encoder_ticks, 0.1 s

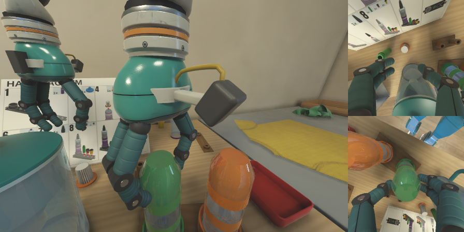R joints 104 38 -85 118 93 -76 -27, 326 -3 932, -1 2 -100, -61 79 2, 49, tips 0 -34 145, 12 32 146, -12 32 146. L joints 103 67 -90 107 -81 77 -40, 453 203 963, 1 2 -100, -18 -98 -2, 49, tips 0 34 146, 12 -32 147, -12 -32 147. Torso joints 474. Base. Head -5 21. Camera 199 -9 1066, 93 -9 -35, -10 -100 0
3226,2483,1076,3387,3107,1186,1739,49,0,-34,145,12,32,146,-12,32,146,3215,2805,1022,3267,1132,2926,1591,49,0,34,146,12,-32,147,-12,-32,147,474,0,0,2048,1986,2284

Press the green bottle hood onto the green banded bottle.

3220,2479,1067,3385,3096,1189,1740,34,0,-15,140,12,17,143,-12,17,144,3219,2807,1024,3267,1133,2928,1591,50,0,34,145,12,-33,147,-12,-33,147,473,0,0,2048,1986,2284
